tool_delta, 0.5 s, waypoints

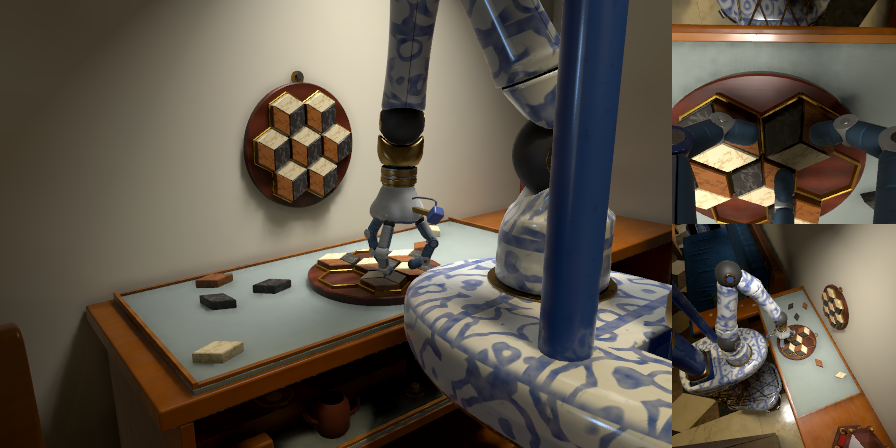R 92 320 909, -5 100 1, -99 -5 -10, 48, tips 0 -32 133, 27 16 133, -27 16 133. Base. Camera 374, -1 25 97, 100 3 0

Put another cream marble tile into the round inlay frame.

R321419488502502480499t500500500i500501500m500500500 B500500500
